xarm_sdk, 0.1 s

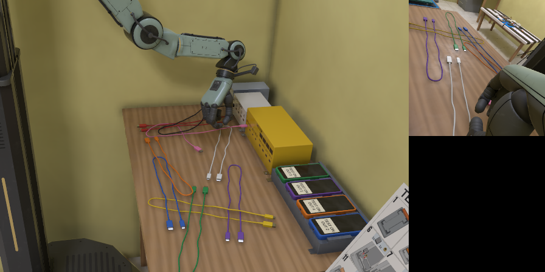R 570 32 69, 17 -14 -98, -82 -57 -7, 1, tips 22 41 129, 24 71 130, 8 52 90, -13 48 80. Base. Camera 158 -1333 830, 22 84 -49, 97 -22 5
arm.set_servo_cartesian([569.8, 32.2, 69.2, -176.1, -12.1, -56.3])
arm.set_gripper_position(7)
arm.move_thumb(22.4, 41.4, 129.1)
arm.move_index(24.4, 70.7, 130.4)
arm.move_middle(8.1, 52.3, 89.9)
arm.move_ring(-13.4, 48.5, 80.0)
base.move(0.0, 0.0, 0.0)

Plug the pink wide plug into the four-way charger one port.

arm.set_servo_cartesian([566.4, 21.2, 68.2, -175.3, -13.5, -54.0])
arm.set_gripper_position(21)
arm.move_thumb(22.4, 40.4, 128.1)
arm.move_index(24.4, 72.7, 130.4)
arm.move_middle(8.1, 53.0, 89.5)
arm.move_ring(-13.4, 48.5, 80.3)
base.move(0.2, 0.0, 0.0)
